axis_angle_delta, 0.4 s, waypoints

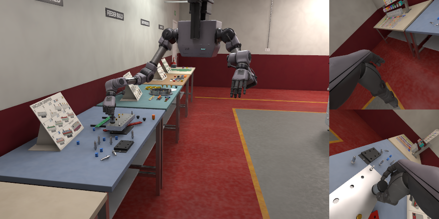R 571 -404 123, 0 -2 -100, 91 41 -1, 21, tips 15 21 124, 23 71 126, 5 43 74, -11 40 66, -27 38 59. L 498 375 335, 0 0 -100, -100 0 0, 96, tips 15 12 123, 26 -105 124, 5 -106 125, -16 -106 122, -40 -102 103. Base. Camera 2029 629 615, -89 -40 -24, -41 91 1

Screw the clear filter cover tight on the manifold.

right position: 0.0 -0.1 0.0; rotation: 0.14 -0.03 -0.99 7.3; gripper: 1.3; thumb: 0.0 0.8 -0.1; index: -0.1 -0.9 -0.1; middle: 0.0 0.0 -0.1; ring: 0.0 0.0 -0.1; little: 0.0 0.0 0.0
left position: 0.0 0.0 0.0; index: 0.0 0.0 0.0; middle: 0.0 0.0 0.0
base: 0.0 0.0 0.0
